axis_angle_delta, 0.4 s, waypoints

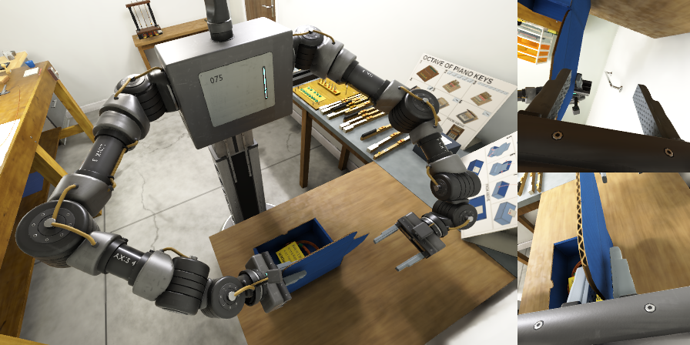R 562 -76 1032, -4 87 -50, 99 -2 -11, 16. L 622 176 973, -4 -97 -26, 99 -2 -10, 72. Base. Camera 752 -210 1632, -64 24 -73, 44 89 -10

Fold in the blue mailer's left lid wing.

right position: 0.0 0.1 -0.1; rotation: -0.04 1.00 0.01 0.5; gripper: 0.0
left position: -0.7 -1.6 0.1
base: 0.0 0.0 0.0
